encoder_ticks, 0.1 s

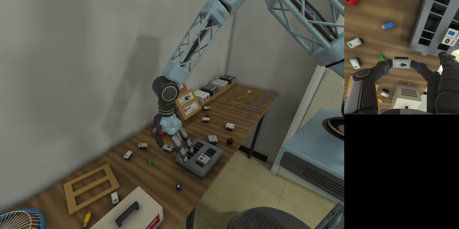R joints -8 45 37 113 -44 37 -129, 542 366 916, 0 0 -100, -92 -39 0, 41, tips 0 -34 176, 30 101 173, 0 31 178, -30 101 174. Torso joints 573. Camera 87 687 1431, 67 -52 -53, -62 -79 -2
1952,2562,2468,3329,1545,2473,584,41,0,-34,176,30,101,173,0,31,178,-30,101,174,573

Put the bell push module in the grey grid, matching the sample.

1923,2534,2412,3347,1598,2443,771,26,0,-30,175,30,99,174,0,22,176,-30,98,174,572
